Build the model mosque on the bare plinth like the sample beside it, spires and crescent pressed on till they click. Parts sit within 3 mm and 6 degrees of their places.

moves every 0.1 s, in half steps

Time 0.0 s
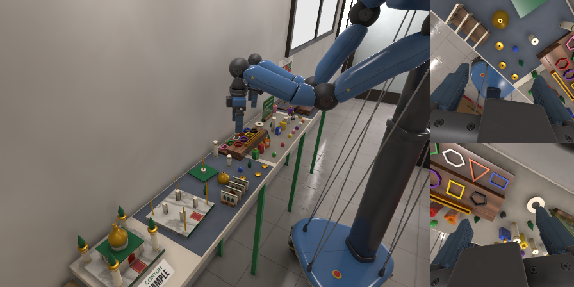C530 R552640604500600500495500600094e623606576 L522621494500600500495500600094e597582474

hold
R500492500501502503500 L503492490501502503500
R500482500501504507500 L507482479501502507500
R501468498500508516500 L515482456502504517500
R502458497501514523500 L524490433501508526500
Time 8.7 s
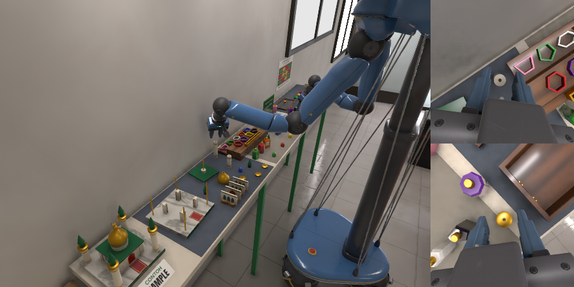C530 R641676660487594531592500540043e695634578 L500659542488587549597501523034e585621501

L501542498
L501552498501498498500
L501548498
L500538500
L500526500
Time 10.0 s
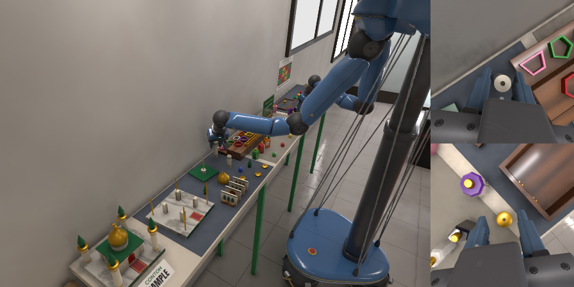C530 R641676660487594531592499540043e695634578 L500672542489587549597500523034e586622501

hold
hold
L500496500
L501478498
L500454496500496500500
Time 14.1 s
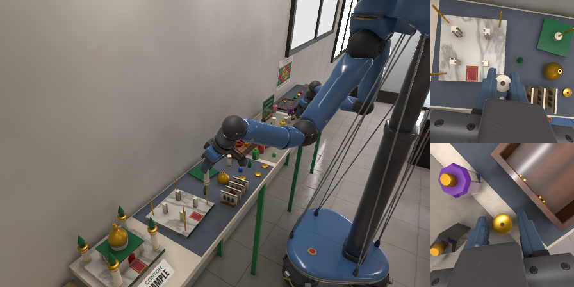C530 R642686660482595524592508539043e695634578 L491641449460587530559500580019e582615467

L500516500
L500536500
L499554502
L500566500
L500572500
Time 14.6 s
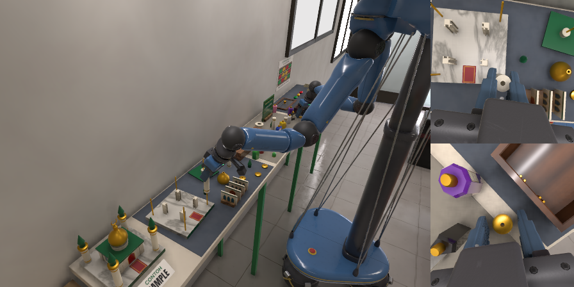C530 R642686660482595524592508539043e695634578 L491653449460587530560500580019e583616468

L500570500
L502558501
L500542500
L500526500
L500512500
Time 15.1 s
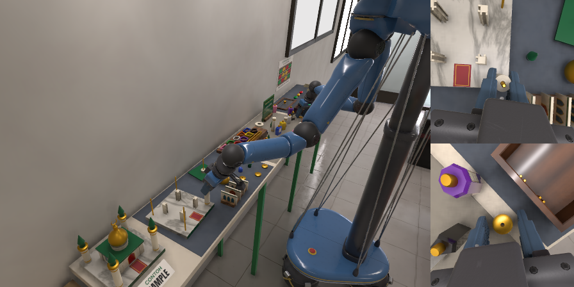C530 R642686660482595524592508539043e695634578 L491667449460587530560500580019e585617469

L500504500
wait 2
R500500500500500500460 L500502500500500500515
R500500500500500500460
R500500500500500500460
hold
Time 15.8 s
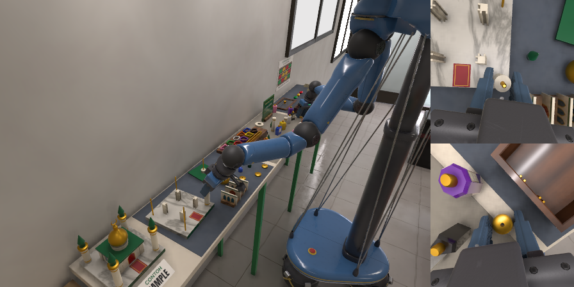C530 R642686660481595524592508539035e695634578 L491668449460587530559500580027e585617469

R500500500500500500465 L500500500
hold
R500498500 L500494500
R500484500500496500500 L500476500
R500466500503490499500 L500454500
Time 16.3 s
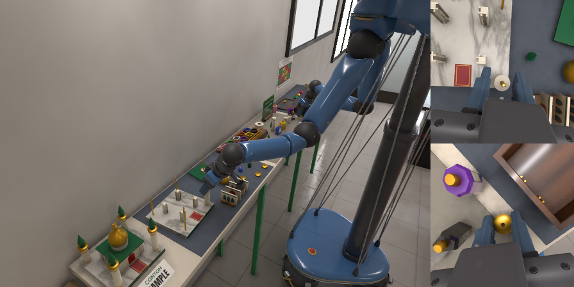C530 R642684660481595524591508541027e695634578 L491664449460587530559500580034e585617469

R497452501506478501500 L500426500
R496446500508468502500 L504408505500502500500
R496446500509466500500 L521424532500508500500
R492448498508464502500 L540454564498512499500
R488452498509462505500 L552480584497516501500
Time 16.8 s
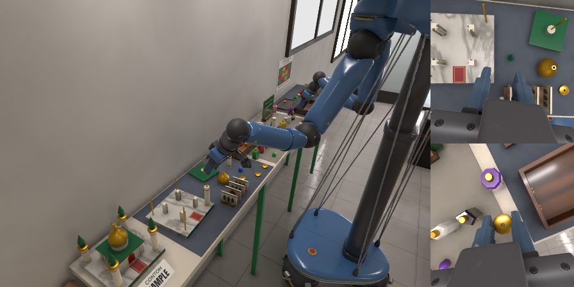C530 R640669659472593525574505567027e695634578 L496646458461587531564501577034e586619472

R485454498509464505500 L558494592499518502500
R480456495509464505500 L561502596499520502500
R472462489509464505500 L559502595498520503500
R461476483508464507500 L560502593498522503500
R453488481506466506500 L560502593498522503500
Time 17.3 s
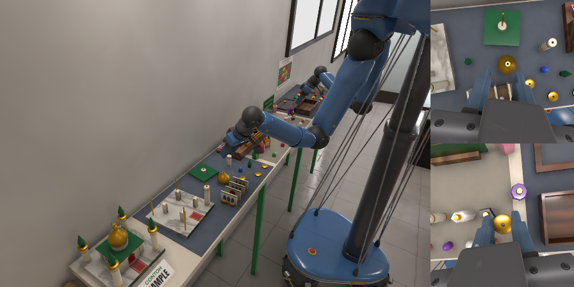C530 R633660657461590521549502587027e694634580 L511646481464587535576505565034e601628484

R456494485506470506500 L559502595500522504500
R459498486504476505500 L559502595500522504500
R472500489503484504500 L560502593500524504500
R482500492501490503500 L560500593500524504500
R490498497 L558500592499524502500
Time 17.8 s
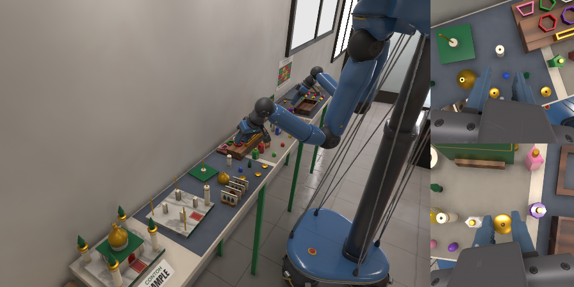C530 R624660654454587515531500595027e693634582 L529646509469586541589510545034e616633492

L558500592499524502500
L558500592501524503500
L560500593501526503500
L561502591500526500500
L561502591500524500500
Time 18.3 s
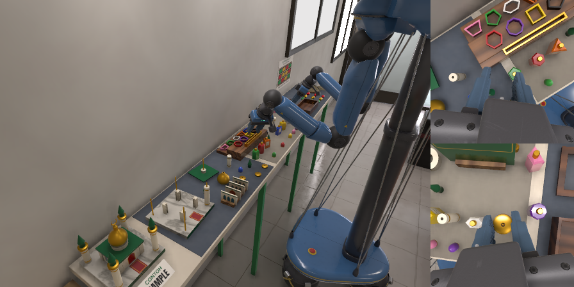C530 R623660654454587515531500595027e693634582 L546646535478586546596512523034e627634494

L560500593500526500500
L560500593501526498500
L559500590499526497500
L561500591499524497500
L560500593497524496500
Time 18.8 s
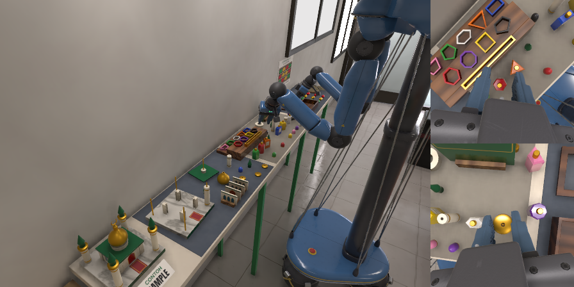C530 R623659654454587515531500595027e693634582 L562646557489587549599511502034e629634495

L560500593497526496500
L561500591496526495500
L559500590495524497500
L559500590495524497500
L561500591495524497500
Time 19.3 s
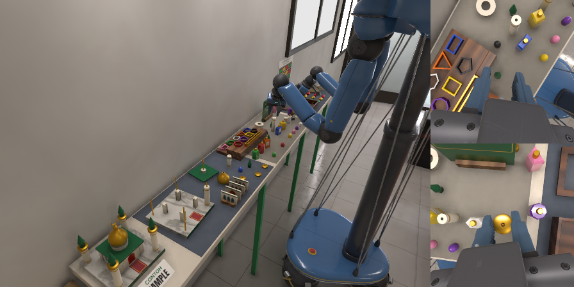C530 R623660654454587515531500595027e693634582 L580646585504589545597508476034e623633503

L561500591493522496500
L559502590493522496500
L559502590494522499500
L559502590494522499500
R501500498 L558508589494520499500
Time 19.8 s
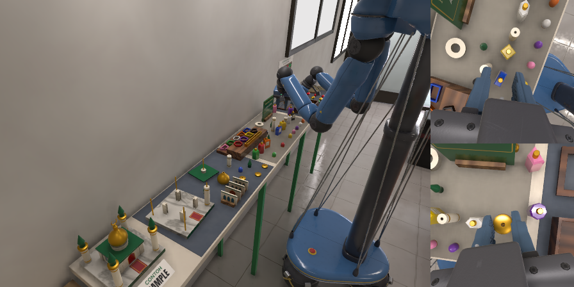C530 R623660654454587515531500595027e693634582 L597647609514592536590504456034e619629521

L557520587494518499500
L551538577494518499500
L542556565496518500500
L528564543497514501500
L514562524498510499500
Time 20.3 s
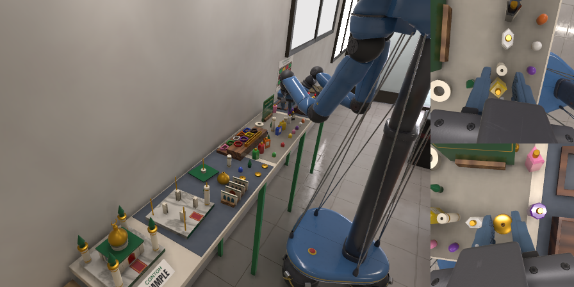C530 R624660654454587515531500595027e693634582 L609661626519594529582501443034e619624534

L506550510498508499500
L501532503500506500500
L500516500
hold
hold
hold
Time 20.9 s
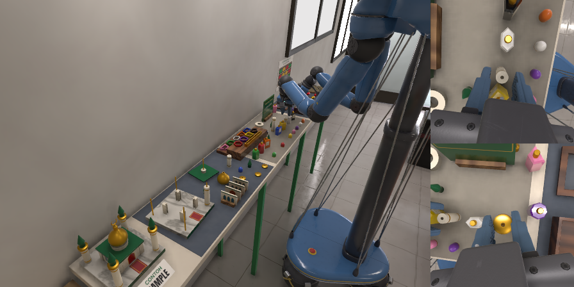C530 R624660654454587515531500595027e693634582 L609667627520594528580500440034e620624535

L501514498
L502528497
L502538497
L501540498
L500530500
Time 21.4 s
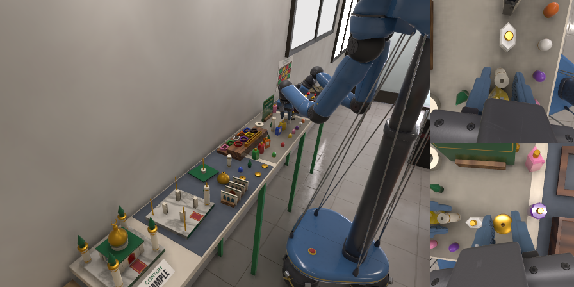C530 R624660654454587515531500595027e693634582 L610675626520594528580500440034e620624534

L500518500
hold
L500502500
L500500500500498500466
hold
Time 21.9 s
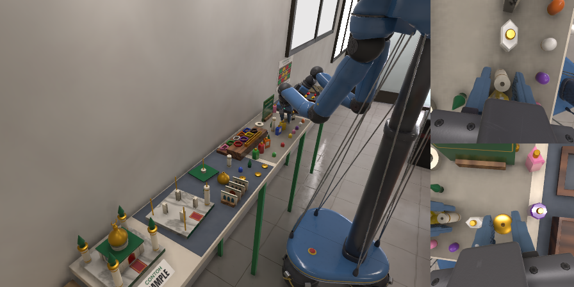C530 R624660654454587515531500595027e693634582 L610677626520594528580500440034e620624533

hold
hold
hold
hold
L500494500
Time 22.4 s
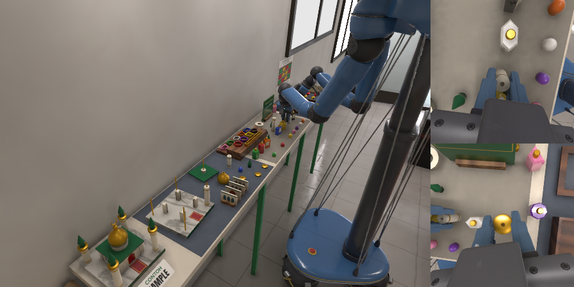C530 R624660654454587515531500595027e693634582 L610677626520594528580500441020e620625533

L498476499500498500500
R500496500 L497452498503494499500
R498482499 L494422494505486498500
R497462494 L490400490508478498500
R483442477500498500500 L482394479510476499500
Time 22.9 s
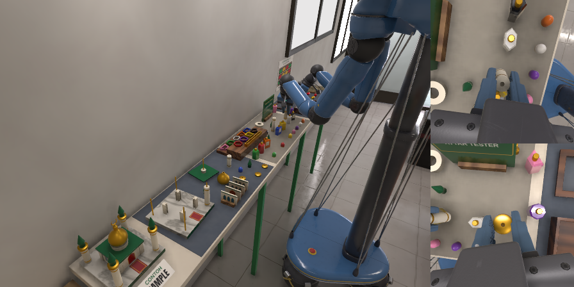C530 R623656653454587515531500595027e692634583 L608661625518592534586502449020e620626531

R468434459 L475398467513474498500
R454450440500500500500 L464406454513470498500
R442472427 L454418442513470498500
R441488421 L448430434514470499500
R443496425 L442440427514468499500
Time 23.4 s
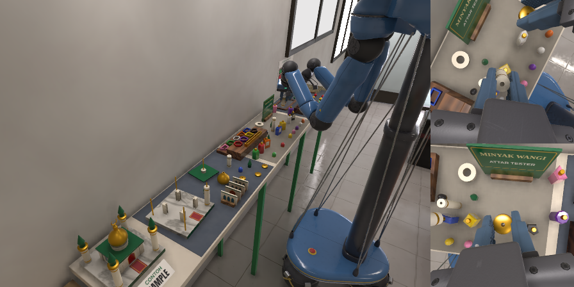C530 R612645639454587516531499595027e691634584 L599638614509588547596505472020e619629522

R453498437 L437454419514466499500
R461498451 L435464416513466501500
R473500467 L431474414513466501500
R484500480 L430482413511466501500
R494500490 L429488410509464500500
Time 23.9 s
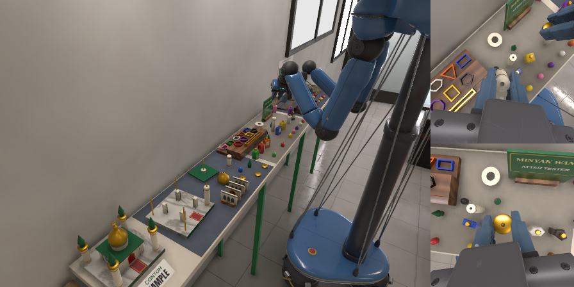C530 R601644625453587515530500595027e689634585 L579627589490580560600507507020e621633507

L430494408506464501500
L431498406506464501500
L431500406504464500500
L429502405503466499500
L429502405501466498500
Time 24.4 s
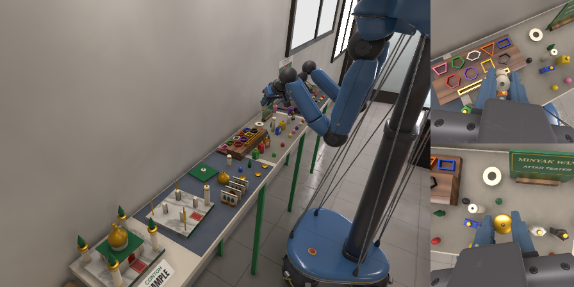C530 R601644624453587515530500595027e689634584 L560626564471576558592505540020e627634497

L430502404501466498500
L430502404501466498500
L432500405499468497500
L432500405499470497500
L432502405501470498500
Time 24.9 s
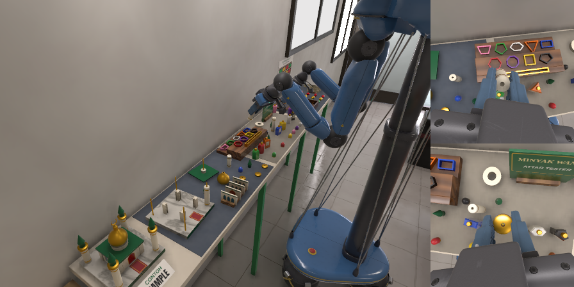C530 R601644624453587515530500595027e689634584 L541626538457577548576502565020e624634496

L433502407501472498500
L442500419500478500500
L452502434500482500500
L465500453500488500500
L478498469500492500500
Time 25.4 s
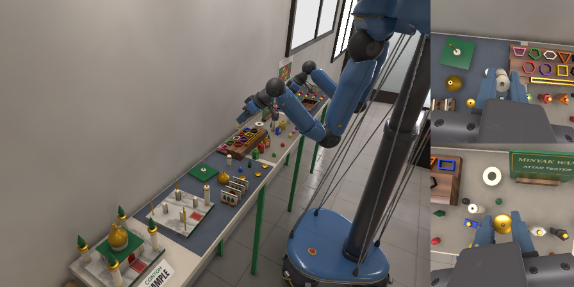C530 R600644624453587515530500595027e689634584 L527626518450577540562501578020e617633494

L490500485
hold
hold
hold
B500501500
B500505500
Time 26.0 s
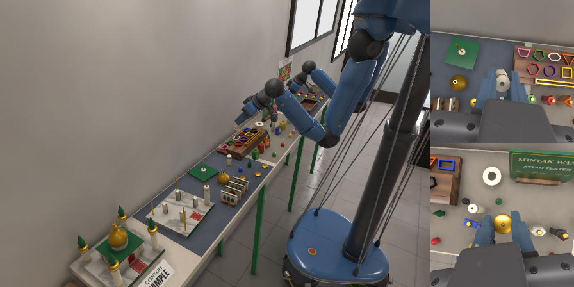C530 R601644624453587515530500595027e689634584 L526626516449577539561501579020e616633494

B500510500
L499500497 B500516500
B500521500
B499525501
R497498496 B499530501
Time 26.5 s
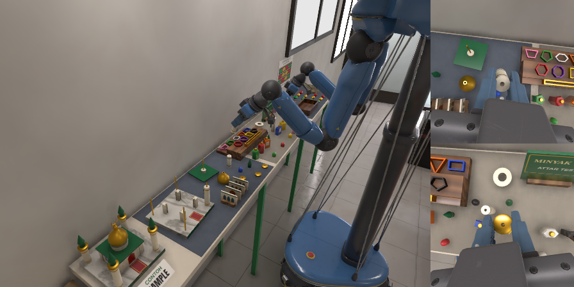C530 R595645616453587515530500595027e684634577 L521626508449577539561501579020e611633486

B500534500
B500538500
B500542501
B499546501
B499549500
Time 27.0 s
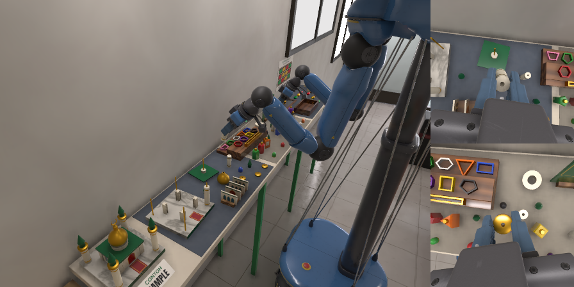C530 R583644598453587515530500595027e672634558 L509626490449577538561501579020e599633467

B499551500
B500553501
B500555501
B500557501
B499558500
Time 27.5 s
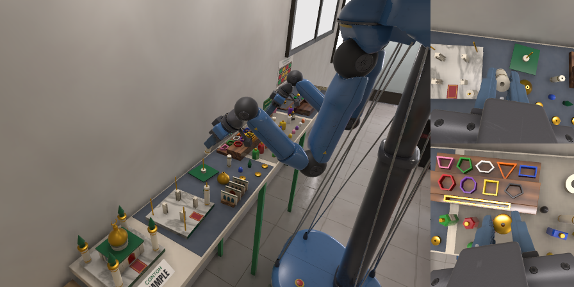C530 R566644573453587515530500595027e655634533 L492626464449577538561501580020e583633442

B499559500
B499559501
B500558501
B500557501
B499555501
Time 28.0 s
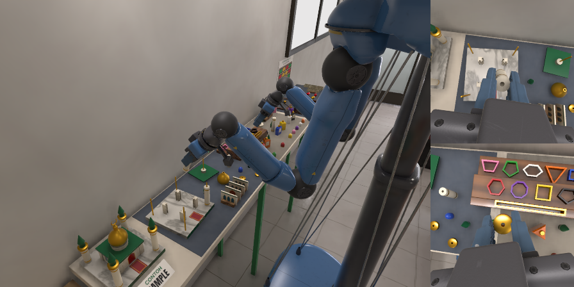C530 R548644545453587515530500596027e637634506 L475626436449577538560501580020e565633415

B499553501
B500552500
B500550500
B499546500
B499542501
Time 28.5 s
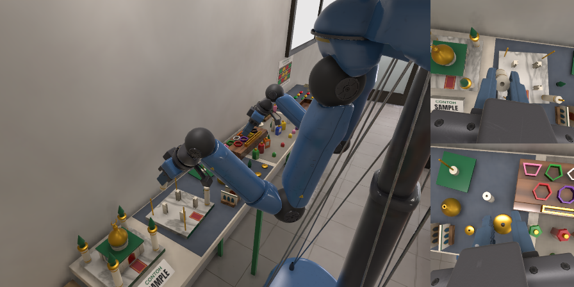C530 R533644521453587515529500596027e622634483 L459626412449577538560500580020e550633391

B500539501
B500535500
B500531500
B499526501
B500521501
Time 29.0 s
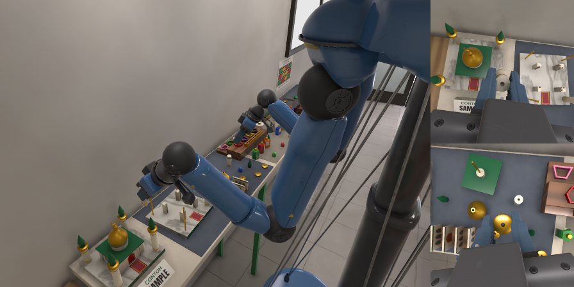C530 R522644505453587515529500596027e612634467 L449626396448577538560500580020e540633375

B500516500
B500512500
B499506500
hold
hold
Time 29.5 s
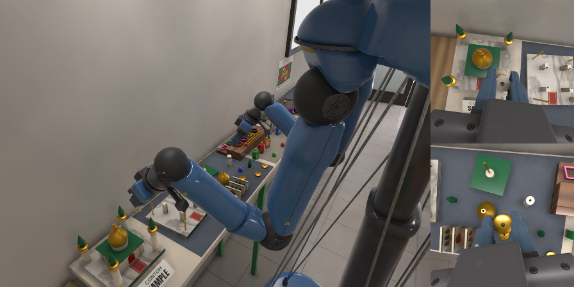C530 R519644501453587515529500596027e609634462 L446626392448577538560500580020e537633371

hold
hold
hold
hold
R495490488
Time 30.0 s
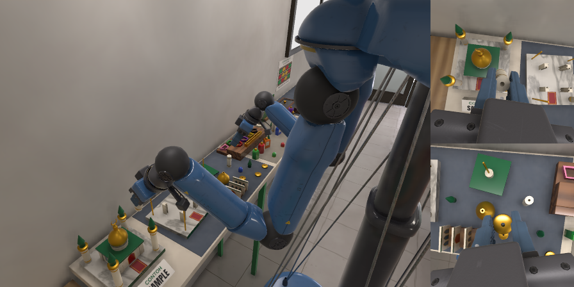C530 R520644501453587514529500596027e609634463 L446626392448577538560501580020e537633371

R487480474499500497500
R474484451498500495500
R461494430498500495500
R453498416497498494500
R452498414497498494500
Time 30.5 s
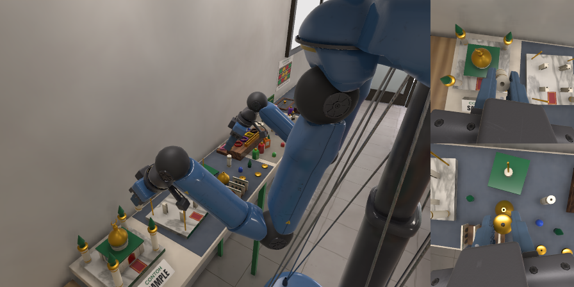C530 R513642489456589514529499596027e601634463 L447626392448577538560501580020e537633371

R453500412498500492500
R455502413496500491500
R454500415495500493500
R456500416497498494500
R456502418497498494500
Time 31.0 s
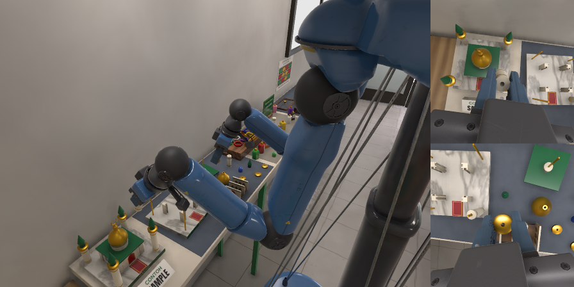C530 R498642462464593511529499596027e587631460 L447626392448577538560501580020e537633371

R460508425497500494500
R469520441498500495500
R480530461497500496500
R492530482
R498522495
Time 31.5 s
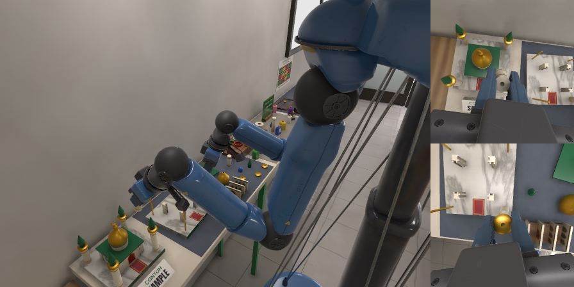C530 R491648448468594510529500596027e580628455 L446626392448577538560501580020e537633371

R500510500
R500502500
hold
hold
R501514498
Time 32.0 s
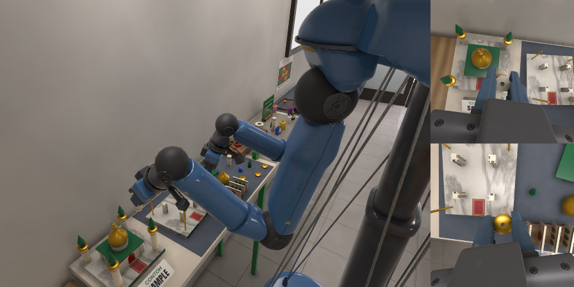C530 R491649448468594509529500596027e580629455 L446626392448577538560501580020e537633371

R503528499
R502524501
R500512500501500503500
R498508499
R497506501
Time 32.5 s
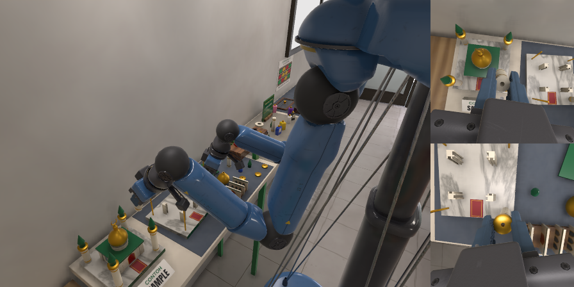C530 R491654448467594510529500596027e583630456 L447626392448577538560501580020e537633371

R499508502
R500508500
hold
hold
hold
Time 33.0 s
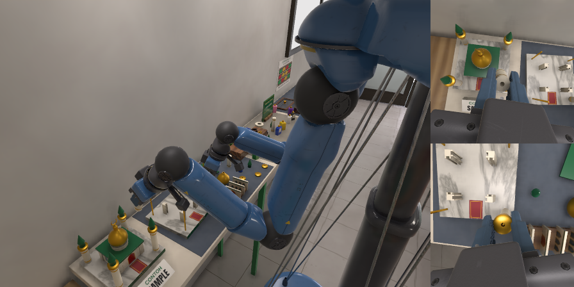C530 R491656448467594510529500596027e583630456 L447626392448577538560501580020e537633371

R501510498
R500520500
R500518500
R500512500500500500516
hold
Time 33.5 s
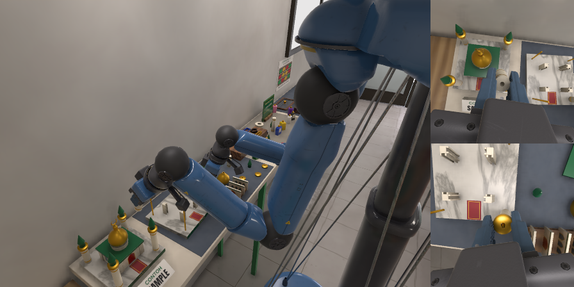C530 R491659448467594510529500596027e584630456 L447626392448577538560501580020e537633371

hold
hold
R500500500
hold
R500496500 L501498503
R500476500 L498488515498500499500
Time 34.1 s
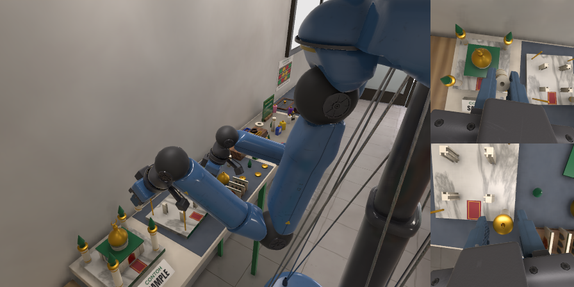C530 R491660448467594510529500596043e584630456 L447626392448577538560501580020e537633371

R504458505500500500491 L494480531496500495500
R522458535 L489486560493500492500
R539470570 L485496588492500489500
R551484588499502502500 L484500603490500485500
R556494596501504503500 L484504606488500484500
